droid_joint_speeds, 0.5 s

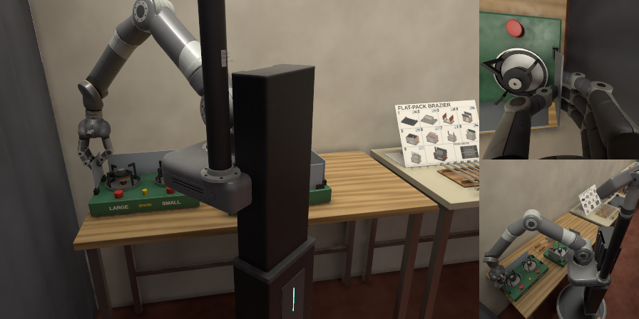R joints 6 46 16 89 -22 48 -50, 693 88 170, 9 10 -99, 65 75 13, 0, tips 0 -12 175, 30 8 178, 0 8 177, -30 8 177. Torso joints 907. Base. Camera -588 674 656, 63 -69 -36, -75 -66 -3

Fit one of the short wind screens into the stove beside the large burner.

[-0.01, 0.06, -0.01, 0.00, 0.00, -0.07, 0.03, 1.00, 0.000, 0.000, 0.000, 0.000, 0.000, 0.000, 0.000, 0.000, 0.000, 0.000, 0.000, 0.000, 0.000, 0.000, 0.000, 0.000]
